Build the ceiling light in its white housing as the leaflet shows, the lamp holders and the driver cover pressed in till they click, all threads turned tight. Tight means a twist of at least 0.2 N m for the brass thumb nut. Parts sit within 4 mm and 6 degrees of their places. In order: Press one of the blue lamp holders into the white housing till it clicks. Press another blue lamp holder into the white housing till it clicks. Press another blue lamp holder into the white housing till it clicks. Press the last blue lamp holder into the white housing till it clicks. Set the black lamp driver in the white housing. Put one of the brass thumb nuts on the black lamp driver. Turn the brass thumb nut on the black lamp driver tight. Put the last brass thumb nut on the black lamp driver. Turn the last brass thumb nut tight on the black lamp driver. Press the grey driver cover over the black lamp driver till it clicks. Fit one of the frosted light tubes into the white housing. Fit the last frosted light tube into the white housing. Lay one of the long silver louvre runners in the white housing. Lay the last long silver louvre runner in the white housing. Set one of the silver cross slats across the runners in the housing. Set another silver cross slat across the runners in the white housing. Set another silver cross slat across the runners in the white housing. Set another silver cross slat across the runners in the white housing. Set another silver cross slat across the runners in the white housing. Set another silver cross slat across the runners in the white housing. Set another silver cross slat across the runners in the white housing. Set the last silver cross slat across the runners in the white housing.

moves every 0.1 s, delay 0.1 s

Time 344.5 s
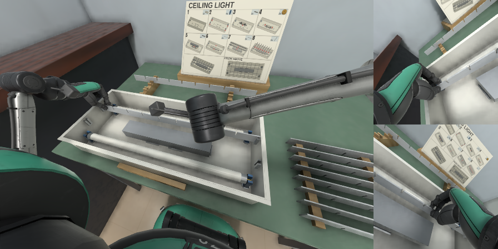C552 R510583313503599512529488595000t517541624i527552624m506552625r490543556l478542551e582512272 L413582343504599511472512405000t515459624i524448626m506448625r490457556l478458551e400588248 E518542

Rt499500500i495501500m500501500 Lt500501500i500499500m499500500
Rt499499500i497501500m499501500 Lt500501500i500499500m499499500
Rt499499500i499502500m499502500 Lt499501500i500498500m499498500
Rt499499499i500503500m500502500 Lt499501499i501494501m500497499
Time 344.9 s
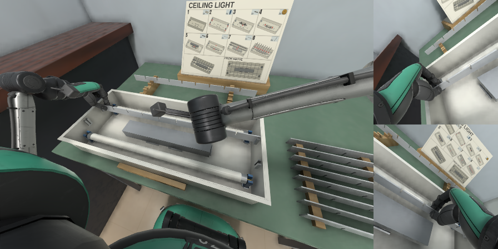C552 R511583312503599512528488595002t516538624i523554625m506554625r490543556l478542551e583512271 L412583343503599511473511405001t516463625i524448626m505446625r490457556l478458551e400588248 E518542

Rt499496499i500506500m500507500r500499501l500499501 Lt499504499i500491500m500494500r500501501l500501501
Rt499491500i500508501m500509500r500497503l500499504 Lt499509499i501483499m501491500r500500503l501502504
Rr500498506l500499503 Lt499508500i499489498r500501504l500501503
Rt499495501i501504500l501498503 Lt500504501i500494499r500503505l501502505
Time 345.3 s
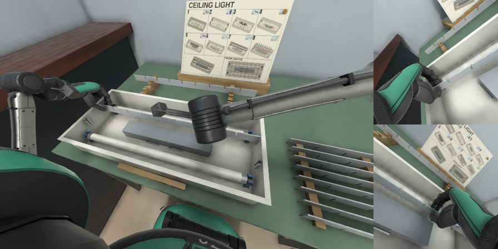C552 R511583312503599512528488595017t515530624i523562626m506563625r490540559l478540554e583512271 L412583343503599511473511404019t515470624i524435625m506437625r490458559l478459554e400588248 E518542

Rr500500503l501498503 Li500501500r500503504l500500503
Rr500500502l501499503 Lr500502504l500500503
Rr500500502 Li500501500l500500502
Rr500500502l500500502 Lr500500502
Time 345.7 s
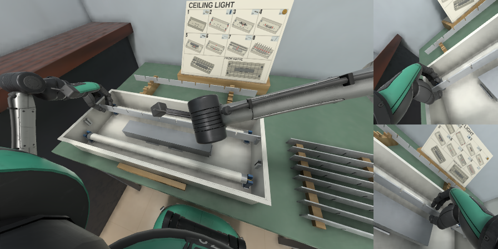C552 R511583312503599512528488595020t515529625i524564625m506564625r490540564l479539558e583512271 L412583343503599511473511404020t515471625i524436625m506436625r490461564l478460558e400588248 E518542

Rr500500502
R500498500r500500502 L500498500r500499501l501500501
R500495500l500500501 L500495500r500499501
R500488501 L500488501
R501482504e502490496 L501482505500500501500l500501501
